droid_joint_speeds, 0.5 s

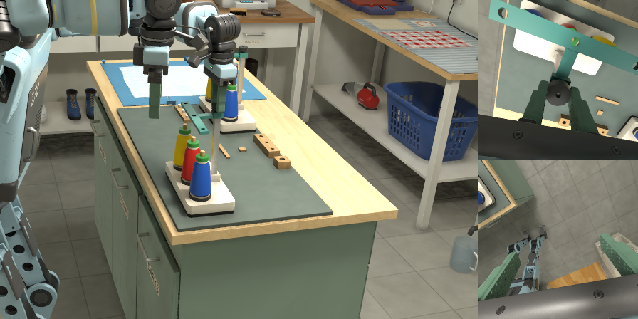R joints -10 130 31 92 -52 94 -159, 401 -407 432, 0 0 -100, 0 -100 0, 110. L joints 107 2 -87 54 -87 97 -107, 553 12 271, 1 0 -100, -36 93 0, 29. Torso joints 511. Base. Camera 438 -1736 936, 9 90 -42, 99 -7 8

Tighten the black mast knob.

[0.00, 0.00, 0.00, 0.00, 0.00, 0.00, 0.00, 0.00, -0.01, 0.01, 0.03, 0.01, -0.03, 0.02, -1.90, 1.00, 0.000, 0.000, 0.000, 0.000]
